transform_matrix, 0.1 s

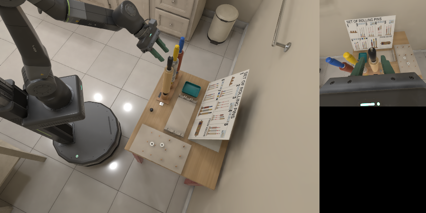R 623 -35 419, 59 -44 -67, -60 -80 0, 44. Base. Camera 454 -541 1092, 13 36 -92, 97 -24 4
matrix: 0.538 -0.598 0.594 0.623 -0.404 -0.801 -0.442 -0.035 0.740 -0.002 -0.673 0.419; gripper: 0.044
base: 0.000 0.000 0.000

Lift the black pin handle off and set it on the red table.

matrix: 0.536 -0.599 0.595 0.642 -0.402 -0.801 -0.444 -0.049 0.742 -0.001 -0.670 0.399
